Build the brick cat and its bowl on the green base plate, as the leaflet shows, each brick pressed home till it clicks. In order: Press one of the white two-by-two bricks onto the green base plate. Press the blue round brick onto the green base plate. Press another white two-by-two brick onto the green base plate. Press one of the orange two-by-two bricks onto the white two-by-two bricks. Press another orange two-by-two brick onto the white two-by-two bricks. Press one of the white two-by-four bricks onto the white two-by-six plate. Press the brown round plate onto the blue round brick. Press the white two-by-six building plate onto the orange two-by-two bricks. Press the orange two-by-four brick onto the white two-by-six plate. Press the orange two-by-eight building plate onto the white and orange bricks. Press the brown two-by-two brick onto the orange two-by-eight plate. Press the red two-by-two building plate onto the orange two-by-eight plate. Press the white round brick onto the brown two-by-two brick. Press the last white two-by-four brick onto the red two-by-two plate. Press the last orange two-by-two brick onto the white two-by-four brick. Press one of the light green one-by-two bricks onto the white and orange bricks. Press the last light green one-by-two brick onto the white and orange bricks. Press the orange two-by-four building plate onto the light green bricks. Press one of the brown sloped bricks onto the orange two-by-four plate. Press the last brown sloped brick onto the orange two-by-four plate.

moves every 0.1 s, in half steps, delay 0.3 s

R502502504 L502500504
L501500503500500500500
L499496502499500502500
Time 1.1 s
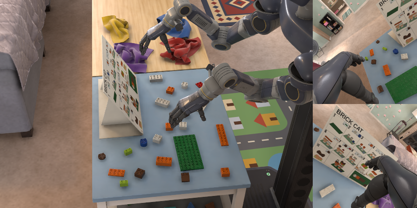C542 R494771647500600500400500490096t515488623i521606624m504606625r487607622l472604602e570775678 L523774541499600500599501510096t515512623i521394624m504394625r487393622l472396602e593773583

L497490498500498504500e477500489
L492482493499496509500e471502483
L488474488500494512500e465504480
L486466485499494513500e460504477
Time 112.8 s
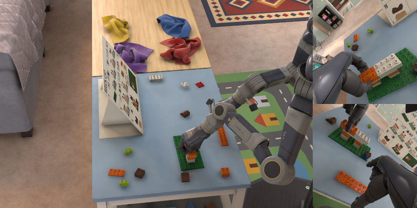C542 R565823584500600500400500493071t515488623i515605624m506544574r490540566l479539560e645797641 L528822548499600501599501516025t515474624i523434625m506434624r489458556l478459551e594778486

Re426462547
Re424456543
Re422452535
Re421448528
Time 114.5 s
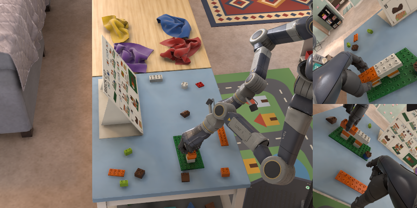C542 R565824584500600500400500492070t515489623i515603625m506544574r490540566l479539560e614772665 L528822548499600501599501516025t515474624i523434625m506434625r490458556l478459551e594778486

Rt500513484i500489484 L501496503t500504500i500496500m500496500
Rt501510485i501489484 L498480503t500507500i500492500m500491500r500502503l501502502
Rt500507494i500496497 L488464500500502500500t500505500i501494500m500493500r500501506l501502505
Rt500509497i501492498m500500498r500500498l500500498 L459468490500508500500m500497500r500501505
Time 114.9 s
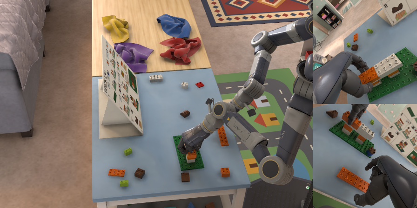C542 R565831584500600500400500492045t515506622i515588624m506544574r490540566l479539560e616774665 L528822548500600500599500515031t515477624i523432626m506431625r490458556l478459551e593777485

Rt499500500i500500499m501500500r499500500l501500500 L427480483498516499500
Rt500507498i501492495m500500498r500500498l500500499 L408492483498524499500t500499500r500500502l500500502e467454476
Rt502516493i503485491m500500497r500500497l501501498 L401500486500530500500r500500502e465452480
Rt501499498i500501499m500500501r500500501l500500501 L400502488500532500500r500500502l500500502e468456488
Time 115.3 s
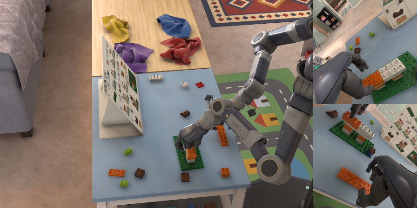C542 R565831584500600500400500492027t516518609i516577612m506544574r490540566l478539559e616774665 L525816546500600500599500512044t515483624i524424625m506424625r490460561l479461555e590774484

Rr500500502 L401502491502534501500r500500502e464458498
Rm500500502r500500502l500500502 L399504490502534501500r500500502l500500502e460460505
Rm500500501r500500501 L400506488501532503500r500500502e459464515
L405512480501532503500e463474524
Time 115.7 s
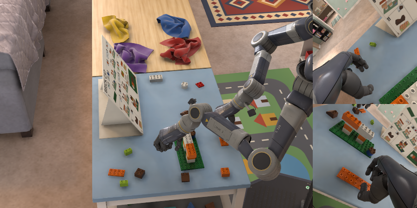C542 R565831584500600500400500492015t517526605i517568606m507543573r490540565l479539558e616774665 L501814542501600499599499488043t515482624i524424625m506425625r490460564l478461558e578762483

Rt500499500i500501500 L417520468501532503500
L455538455501522503500
L492554451499512502500
L508552467
